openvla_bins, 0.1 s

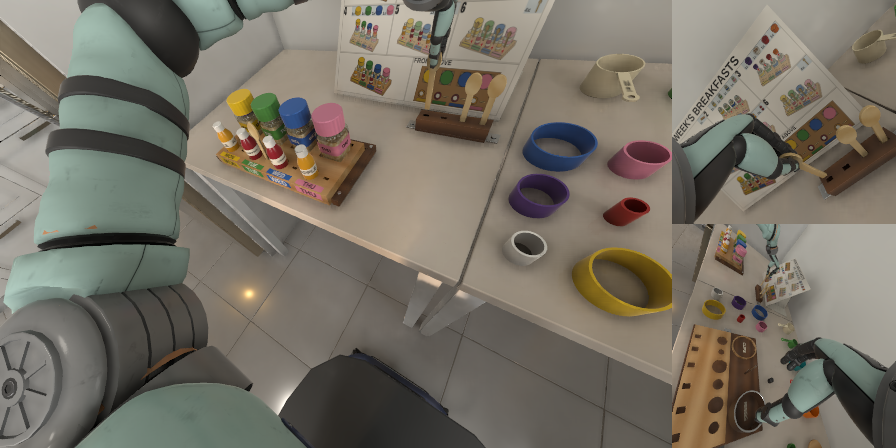R 600 25 -90, 20 51 84, -28 -79 54, 64, tips 12 1 105, 18 78 105, 4 78 105. L 173 -289 387, 23 45 86, -42 84 -33, 1, tips 12 -31 105, 18 -43 106, 4 -46 105. Base. Head 33 40. Camera 1151, -20 -51 -84

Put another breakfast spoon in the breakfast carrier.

128 128 128 128 128 128 203 128 128 128 128 128 128 128 128 128 127 128 127 128 128 128 0 128 128 128 128 128 128 128 128 128 128 128 128 128 128
